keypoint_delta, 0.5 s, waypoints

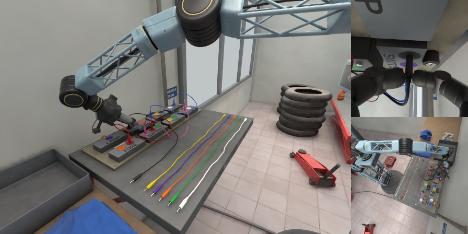R -233 318 705, 41 71 57, -82 1 58, 7, tips 0 -17 157, 30 112 167, 0 13 158, -30 113 167. Base. Camera 378, -2 39 92, 100 5 0

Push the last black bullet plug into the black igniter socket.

R500490499513500491486501509t500493500i500513489m500508502r500512490 B500500500
